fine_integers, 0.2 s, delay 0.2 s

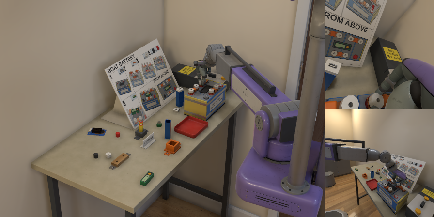R 559 -533 127, 0 0 -100, 69 -72 0, 2, tips 13 31 121, 16 63 122, 7 33 70, -8 28 64, -17 31 56. Base. Camera -220 1504 1245, 37 -78 -50, -90 -44 0
55904,-53288,12708,29118,11753,-24,208,1260,3108,12140,1619,6340,12238,684,3292,7035,-781,2842,6409,-1713,3124,5630,0,0,0

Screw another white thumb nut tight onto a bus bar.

55908,-53247,12822,29354,11184,-38,0,2430,6650,10233,2203,2835,10748,682,3293,7023,-794,2845,6290,-1633,3047,5728,1,-2,-2
